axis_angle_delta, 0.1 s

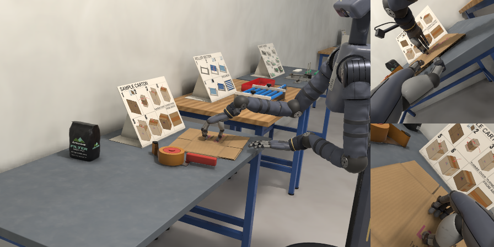R 624 -103 810, 10 2 -99, 99 13 10, 39, tips 14 20 124, 21 74 125, 4 74 125, -12 75 122, -27 77 109. L 352 -65 751, 44 -6 -90, -89 12 -44, 46, tips 72 -84 72, 26 -143 97, 4 -147 109, -18 -145 97, -38 -123 85. Base. Camera 372 1938 1446, 18 -95 -27, -98 -20 7

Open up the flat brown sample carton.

right position: 0.0 -0.1 -0.7; rotation: -0.83 -0.25 -0.50 0.2; gripper: 4.0; thumb: 0.1 -0.1 0.1; index: 0.0 0.0 0.0; ring: 0.0 0.0 0.0; little: 0.0 0.0 0.0
left position: 0.6 0.0 -0.8; rotation: 0.02 1.00 0.00 0.1; thumb: 0.0 0.0 -0.1; index: 0.0 0.0 0.0; middle: 0.0 0.0 0.0; ring: 0.0 0.0 0.0; little: 0.0 0.0 0.0
